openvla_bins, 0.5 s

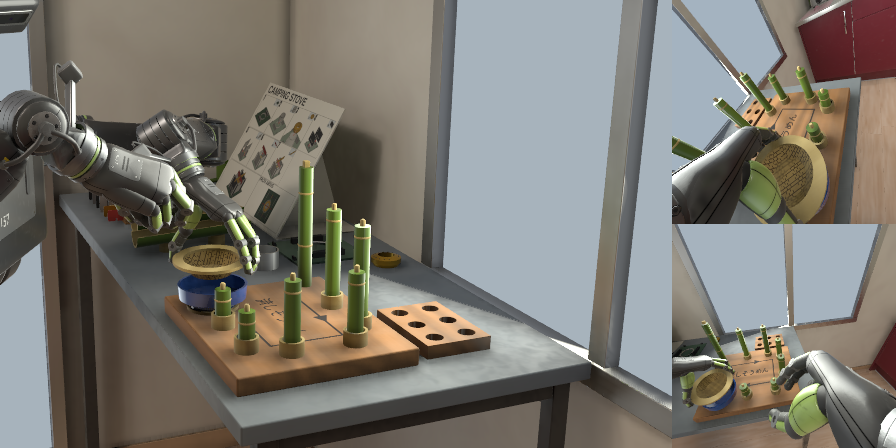R -236 -12 1276, -1 57 82, 100 2 -1, 34, tips 15 22 125, 24 71 126, 6 71 126, -10 40 66, -21 39 59. L -196 63 1562, -6 99 12, -94 -9 33, 96, tips 16 19 119, 21 -113 121, 4 -108 124, -12 -105 121, -28 -102 103. Base. Camera 582, 2 -96 -27

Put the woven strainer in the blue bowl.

128 128 128 128 128 128 90 128 128 128 128 128 128 128 128 128 128 128 128 128 128 128 129 138 128 120 127 131 255 128 128 128 128 128 128 128 128 128 128 128 128 128 128 128 128 128 128
